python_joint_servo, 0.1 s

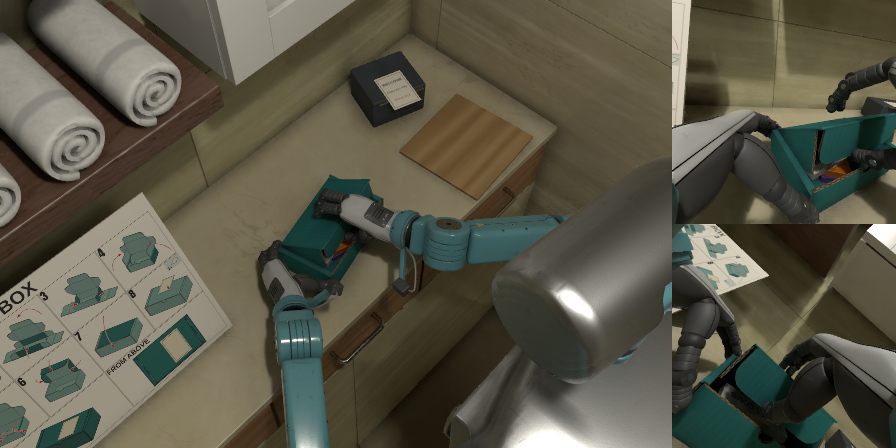R joints 27 26 -51 112 -25 -53 57, 532 -76 961, 61 10 -79, 76 19 62, 53, tips 15 12 124, 21 80 126, 4 80 125. L joints 25 15 -38 94 16 -40 67, 534 1 904, 17 -73 -67, -98 -17 -7, 96, tips 15 15 121, 22 -112 121, 5 -109 125. Torso joints 362. Base. Camera 30 366 2010, 40 -35 -84, -71 -71 -4
right.servo_j([0.469, 0.452, -0.895, 1.955, -0.439, -0.931, 1.002])
right.gripper.move(0.053)
right.move_thumb(0.015, 0.012, 0.124)
right.move_index(0.021, 0.080, 0.126)
right.move_middle(0.004, 0.080, 0.125)
left.servo_j([0.435, 0.260, -0.672, 1.642, 0.287, -0.703, 1.173])
left.gripper.move(0.096)
left.move_thumb(0.015, 0.015, 0.121)
left.move_index(0.022, -0.112, 0.121)
left.move_middle(0.005, -0.109, 0.125)
torso.move(0.362)
base.move(0.000, 0.000, 0.000)

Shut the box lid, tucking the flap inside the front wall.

right.servo_j([0.581, 0.454, -0.924, 1.938, -0.187, -1.060, 0.897])
right.gripper.move(0.052)
right.move_thumb(0.017, 0.014, 0.125)
right.move_middle(0.004, 0.081, 0.125)
left.servo_j([0.438, 0.263, -0.678, 1.642, 0.297, -0.701, 1.167])
left.gripper.move(0.095)
left.move_thumb(0.012, 0.002, 0.124)
left.move_index(0.021, -0.098, 0.125)
left.move_middle(0.006, -0.094, 0.126)
